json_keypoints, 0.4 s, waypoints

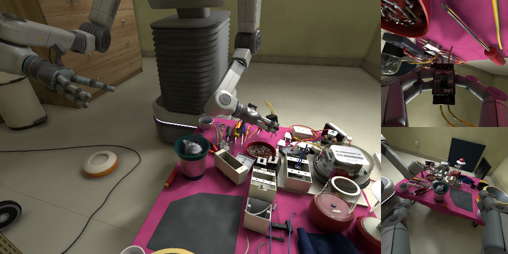R 699 -53 550, -18 89 -41, 93 29 21, 126, tips 0 -75 146, 12 74 147, -12 74 147. L 372 435 329, -27 85 -45, -90 -39 -19, 27, tips 0 22 130, 12 -22 130, -12 -21 129. Camera 1080 348 750, -79 -29 -55, -32 95 -4
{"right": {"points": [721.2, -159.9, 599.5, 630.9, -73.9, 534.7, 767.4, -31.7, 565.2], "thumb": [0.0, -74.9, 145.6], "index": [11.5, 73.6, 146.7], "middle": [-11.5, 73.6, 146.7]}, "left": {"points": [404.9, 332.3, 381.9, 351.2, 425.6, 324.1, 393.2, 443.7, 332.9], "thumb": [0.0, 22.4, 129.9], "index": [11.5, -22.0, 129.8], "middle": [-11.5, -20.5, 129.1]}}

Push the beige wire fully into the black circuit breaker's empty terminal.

{"left": {"points": [405.2, 331.7, 378.8, 358.0, 427.8, 322.3, 386.9, 440.3, 328.4], "thumb": [0.0, 3.4, 115.9], "index": [11.5, -9.0, 125.9], "middle": [-11.5, -9.5, 125.6]}}
